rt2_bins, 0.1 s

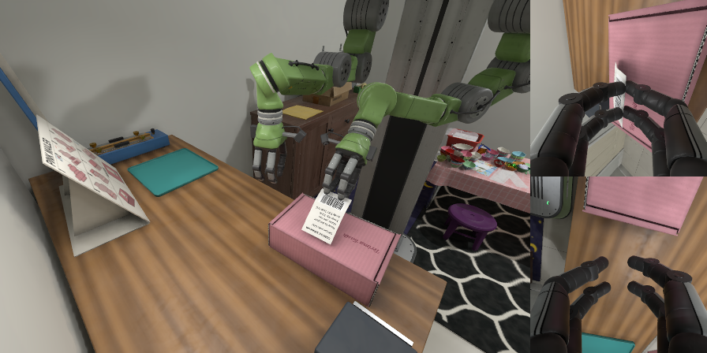R 617 -191 936, 3 4 -100, 96 27 4, 22, tips 19 -19 146, 18 19 147, -18 19 147, -18 -19 146. L 601 -14 945, 68 1 -73, -73 -1 -68, 0, tips 19 12 145, 18 0 140, -18 -1 141, -18 11 145. Base. Camera 1058 151 1287, -65 -54 -54, -63 77 -1

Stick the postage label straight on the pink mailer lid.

0 137 135 128 132 131 115 226 128 129 128 128 127 128 128 127 128 128 129 128 128 128 128 128 128 128 255 128 128 128 128 128 128 128 128 128 128 128 128 128 128 128
